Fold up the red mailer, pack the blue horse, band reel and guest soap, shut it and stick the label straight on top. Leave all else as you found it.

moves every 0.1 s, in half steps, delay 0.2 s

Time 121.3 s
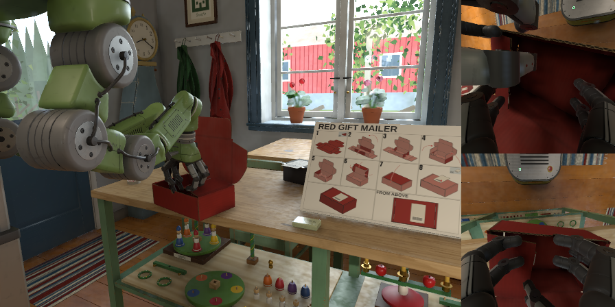C512 R462578498491599510416487553045t518470631i518530631m482530630r482470631e442536418 L465582518543585471428552546115t519566647i518434647m482433647r482566647e380541481

Rr500499500 L496536494m500501500
Rr500501499
hold
Lm500502500
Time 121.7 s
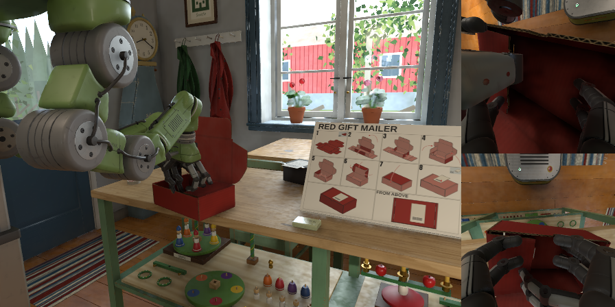C512 R461578498491599510416487553045t518470631i518530631m482530630r482469631e442536418 L465587518544585471428553546116t519565647i518433646m482433647r482565647e380543480

R500502496t500503500i500498500m500499500r500502500 Lt500501499r500502499
R506494492496512510500t500506500i500495500m500495500r500505500
R516486484492528520500 Lt500502499
R532482480496530528500t500504500i500495500m500495500r500505500 Lt500502500r500503500
R544486479504522532500i500495500m500495500r500505500
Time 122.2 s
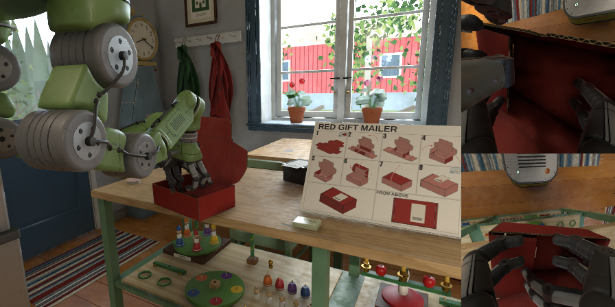C512 R463576497485598509423483561036t518474631i518527631m482527630r482473630e443533419 L465587518544585472428552546116t519565646i518433646m482434646r482564646e380543480

R560490481513512534500t500502500m500495500r500505500 Lt500503500m500502501r500504500
R578476493525508534500i500497500 L496512494498502500500
R578478497531506534500t500500499i500499500m500500501r500501500 L500516494500516504500i500501501
R566492497531506534500t500500499i500496499m500497499r500503499 L506522492504534508500t499502500
